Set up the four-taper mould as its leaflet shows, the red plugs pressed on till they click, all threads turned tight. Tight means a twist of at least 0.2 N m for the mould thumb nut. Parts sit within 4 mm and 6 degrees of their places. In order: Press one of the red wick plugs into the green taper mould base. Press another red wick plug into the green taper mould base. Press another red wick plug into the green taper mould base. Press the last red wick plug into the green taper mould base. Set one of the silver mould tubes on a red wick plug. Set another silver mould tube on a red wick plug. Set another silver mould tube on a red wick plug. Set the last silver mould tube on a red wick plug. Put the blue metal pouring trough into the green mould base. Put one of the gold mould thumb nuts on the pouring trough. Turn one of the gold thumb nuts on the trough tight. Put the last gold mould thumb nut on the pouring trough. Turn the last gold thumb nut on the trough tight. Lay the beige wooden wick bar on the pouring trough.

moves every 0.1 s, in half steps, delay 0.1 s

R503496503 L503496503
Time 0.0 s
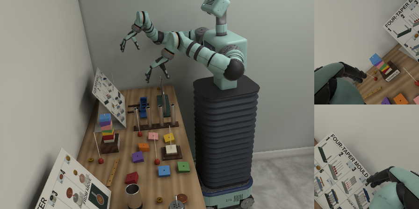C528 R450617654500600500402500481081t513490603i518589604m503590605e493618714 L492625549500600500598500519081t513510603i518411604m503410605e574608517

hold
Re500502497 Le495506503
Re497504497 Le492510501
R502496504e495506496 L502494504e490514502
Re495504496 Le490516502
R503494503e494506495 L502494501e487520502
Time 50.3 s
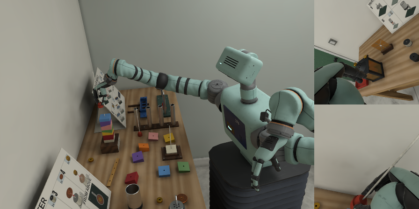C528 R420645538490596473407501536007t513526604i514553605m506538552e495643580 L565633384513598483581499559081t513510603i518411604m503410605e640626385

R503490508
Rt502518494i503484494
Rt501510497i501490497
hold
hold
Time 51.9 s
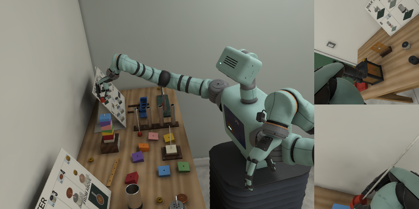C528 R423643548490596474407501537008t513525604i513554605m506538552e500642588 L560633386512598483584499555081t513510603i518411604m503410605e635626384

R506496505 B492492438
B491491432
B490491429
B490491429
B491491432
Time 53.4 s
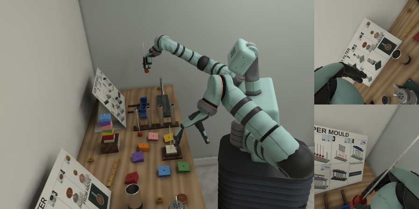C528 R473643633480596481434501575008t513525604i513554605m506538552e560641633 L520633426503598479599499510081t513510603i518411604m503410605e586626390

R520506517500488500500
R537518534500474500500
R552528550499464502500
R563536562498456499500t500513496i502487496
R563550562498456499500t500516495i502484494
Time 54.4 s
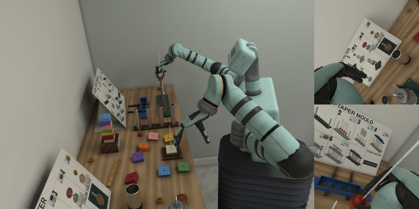C528 R493669653492596473406501534007t512526604i516553605m506538552e583658645 L520633427503598479599499510081t513510603i518411604m503410605e586626390

R506584502t504521492i501480491
R503584500t504513496i500487496e511552493
R501586498t504510497i499490497
R501584498
R501570498
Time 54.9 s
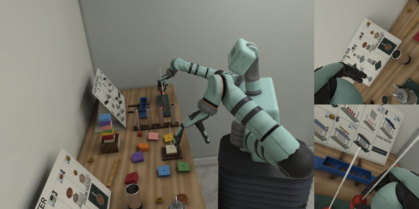C528 R493694654492596473405501532008t514526604i513554605m506538552e588671644 L520633427503598479599499510081t513510603i518411604m503410605e586626390

R503554497t501510497
R503530497
hold
hold
hold
hold
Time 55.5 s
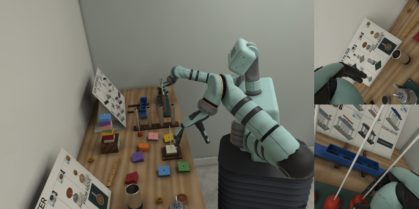C528 R493704653492596473405501532008t515526604i513554605m506538552e589677643 L520633427503598479599499510081t513510603i518411604m503410605e586626390

R502498501t499510497
R504510501500500503500
R504518501503500505500
R503514500
R501508498
R501508498
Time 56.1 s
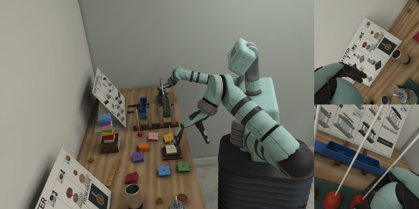C528 R494707654490596475405498532008t514525604i513554605m506538552e591680642 L520633427503598479599499510081t513510603i518411604m503410605e586626390

R503508500
R503508500
R501508498
R503512500t500513496i502486495
R503514500t500515495i503484494
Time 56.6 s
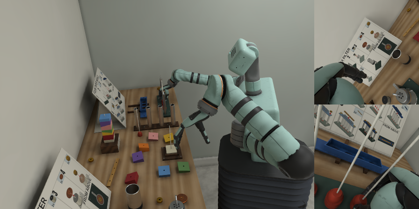C528 R494709654489596475405498532008t514525604i513554605m506538552e591681642 L520633426503598479599499510081t513510603i518411604m503410605e586625390

R503516500t500518494i503482493
R502518501t501520493i504479492
R502520501t502523491i504478491
Rt501524490i503477490
hold
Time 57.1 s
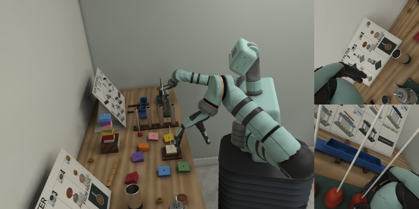C528 R494710654489596475405497532007t514526604i516553605m506538552e591681642 L521633426503598479599499510081t513510603i518411604m503410605e585625390

R502520501
hold
hold
hold
R502500504498500499500t501512496i502488496
Rt499500500i500499500
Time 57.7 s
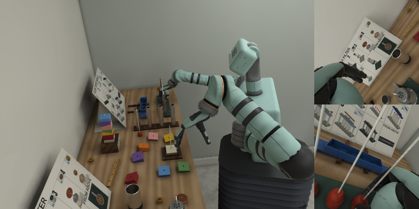C528 R494710653489596475405497532007t512526604i513553605m506538552e591681642 L521633426503598479599499510081t513510603i518411604m503410605e585625390

R503500503t500499500i500501500
R506496502t500499500i500502500
R504480501i500503500
R503460500t499498500i500502500
R503438500t500493500i500506500m500499504
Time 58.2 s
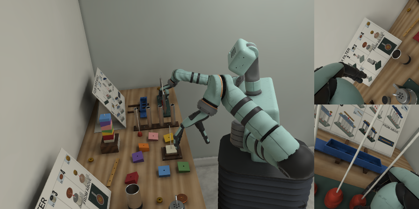C528 R494708654489596474405498532011t513524604i513556605m506538552e591680642 L520633427503598479599499510081t513510603i518411604m503410605e585626390

R501424498m500498506
R501416498m500498506
R501412498m499500505
R503410500m499500504
R503410500
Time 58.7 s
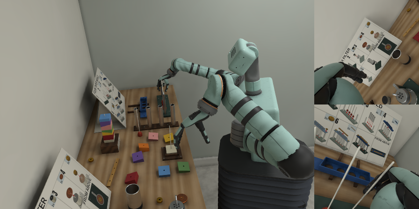C528 R494688654489596474405498532019t512517604i513562605m506536559e589670645 L520633427503598479599499510081t513510603i518411604m503410605e586626390

R501408498m500500502
R501408496
R497410485500502500500
R492410472500506500500
R485418453500512500500
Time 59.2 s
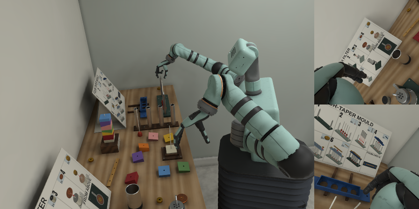C528 R493664653489596474406498533020t512517604i513562605m505536562e584657645 L520633427503598479599499510081t513510603i518411604m503410605e586625390

R478432431500516500500
R469454410500520500500
R462474397500522500500e452484480
R462488391498524499500e446488474
R462494388498526499500e438486468
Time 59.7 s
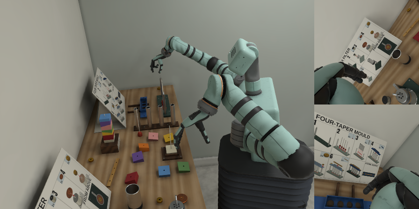C528 R486649633486596477412499548020t512517604i513562605m505536562e574648642 L520633427503598479599499510081t513510603i518411604m503410605e586625390

R462496388499526502500
R462498388499526502500
R462496388497526500500
R462496388498526499500
R462500388500524500500
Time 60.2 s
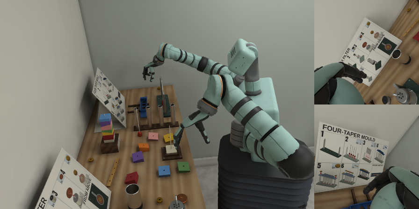C528 R475649602481596480427500568020t512517604i513562605m505536562e557641630 L520633427503598479599499510081t513510603i518411604m503410605e586626390

R463506392499524502500
R467522400499524502500
R470544411499520502500
R479566435499516502500e462530446
R488582458500510500500
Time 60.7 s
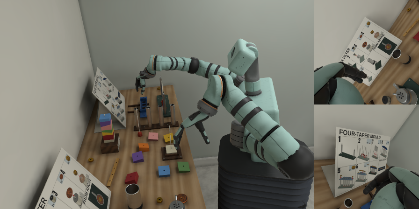C528 R464655573478596484444500583020t513517604i513562605m505536562e540635609 L520633426503598479599499510081t513510603i518411604m503410605e586626390

R496592480
R500594494499502502500
R503594500
R504592501
R503592500
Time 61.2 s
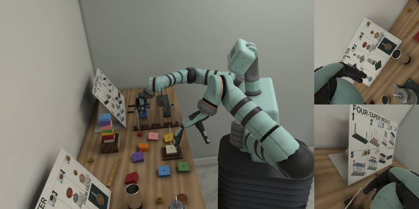C528 R462680567477596485448500586020t513517604i513562605m505536562e537649606 L520633426503598479599499510081t513510603i518411604m503410605e586626390

R502592501
R503580503
R503562503
R504534501
hold
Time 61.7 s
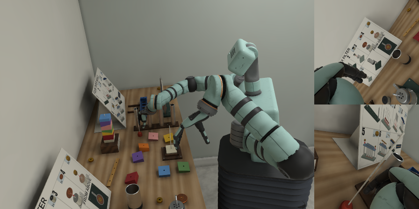C528 R462703567477596485448501586020t513517604i513562605m505536562e538662606 L520633426503598479599499510081t513510603i518411604m503410605e586626390

hold
R502496501
R499500502
R491512498
R483526496
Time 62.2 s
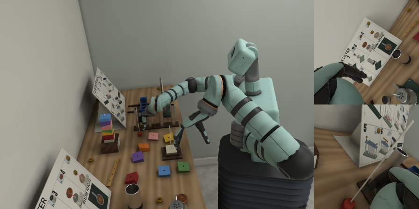C528 R462705567477596485448501586020t513517604i513562605m505536562e538664606 L520633426503598479599499510081t513510603i518411604m503410605e586626390

R487532497
R496532499
R500518500
hold
hold
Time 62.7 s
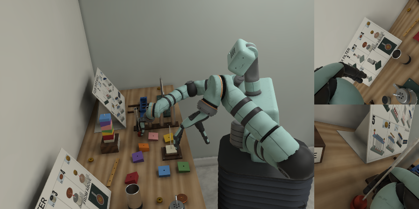C528 R459713566477596485448501586020t513517604i513562605m505536562e537668602 L520633426503598479599499510081t513510603i518411604m503410605e586626390

R503496503
hold
hold
hold
R503496503
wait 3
Rt500504501i500497501
hold
Rt500504500i500496500
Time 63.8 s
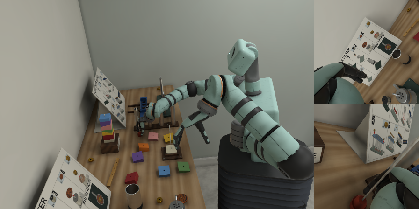C528 R459713566477596485448501586019t513517604i513562605m505536562e537668602 L520633426503598479599499510081t513510603i518411604m503410605e586626390

Rt500505500i500494500
Rt500505500i500494500
Rt500505500i500495500
Rt500502500i500494500
Rt501508497i501490497m500500499
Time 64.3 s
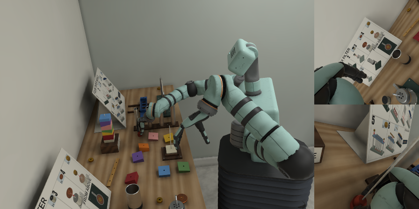C528 R459713566477596485448501586009t513524605i513555606m505536562e537668602 L520633426503598479599499510081t513510603i518411604m503410605e586626390

R502498501t502518494i503481493m500500497
Rt503526489i505476488
Ri504477490m500500497
Rt502526490i504477490m500500497
hold
